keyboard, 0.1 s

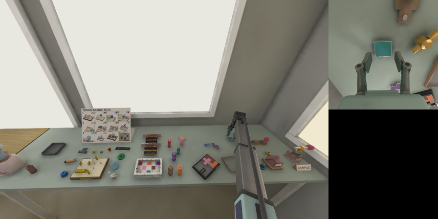R 583 709 705, 0 100 0, 10 0 -99, 57. Base. Camera 740, 0 51 86, 100 0 0

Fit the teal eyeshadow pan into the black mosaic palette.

> f2
